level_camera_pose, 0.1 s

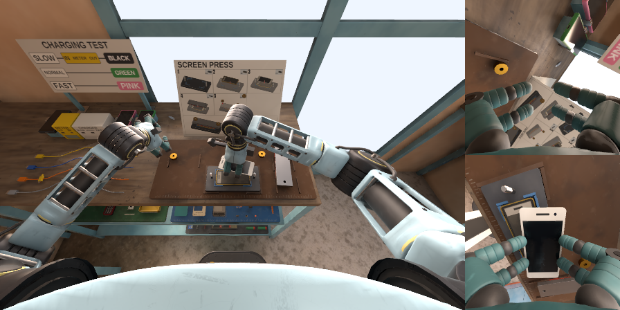R 14 527 307, 0 100 1, 25 -1 97, 41, tips 19 -28 112, 19 29 113, -19 29 113, -19 -28 113. L -262 465 396, -5 72 69, -48 -62 61, 26, tips 19 21 109, 19 -21 109, -19 -21 109, -19 21 109. Base. Head 0 56. Camera 594, 0 83 56, 100 0 0
R503632327500600501525499597041t500500500i500500500m500500500r500500500 L434616349495572569452438561026t500500500i500500500m500500500r500500500 B500500500 E500500

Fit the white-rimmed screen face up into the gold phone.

R502637321500600500500500600026t500506497i500491497m500491497r500509497 Lr500500499
